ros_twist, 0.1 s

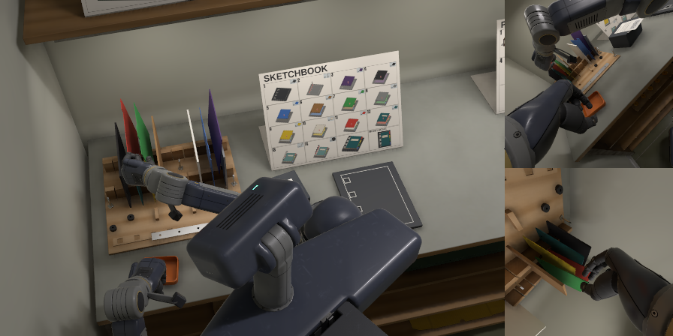R 692 -144 189, 69 -64 -34, 61 77 -20, 10, tips 16 33 124, 24 58 124, 5 59 125, -10 40 66, -21 39 59. L 380 43 139, 8 -11 -99, -65 75 -14, 8, tips 15 -31 124, 15 -62 125, 6 -44 74, -10 -40 66, -22 -39 60. Base. Camera -309 316 1422, 48 -41 -77, -68 -73 -4

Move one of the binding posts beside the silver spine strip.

right_twist: {linear: {x: -0.124, y: 0.108, z: -0.033}, angular: {x: 0.14, y: 0.12, z: 0.01}}
right_gripper: {position: 0.011}
right_thumb: {thumb_x: 0.000, thumb_y: 0.000, thumb_z: 0.000}
right_index: {index_x: 0.000, index_y: 0.000, index_z: 0.000}
right_middle: {middle_x: 0.000, middle_y: 0.000, middle_z: 0.000}
right_ring: {ring_x: 0.000, ring_y: 0.000, ring_z: 0.000}
right_little: {little_x: 0.000, little_y: 0.000, little_z: 0.000}
left_twist: {linear: {x: 0.000, y: 0.000, z: 0.000}, angular: {x: 0.00, y: 0.00, z: 0.00}}
left_gripper: {position: 0.008}
left_thumb: {thumb_x: 0.000, thumb_y: 0.000, thumb_z: 0.000}
left_index: {index_x: 0.000, index_y: 0.000, index_z: 0.000}
left_middle: {middle_x: 0.000, middle_y: 0.000, middle_z: 0.000}
left_ring: {ring_x: 0.000, ring_y: 0.000, ring_z: 0.000}
left_little: {little_x: 0.000, little_y: 0.000, little_z: 0.000}
cmd_vel: {linear: {x: 0.000, y: 0.000}, angular: {z: 0.00}}
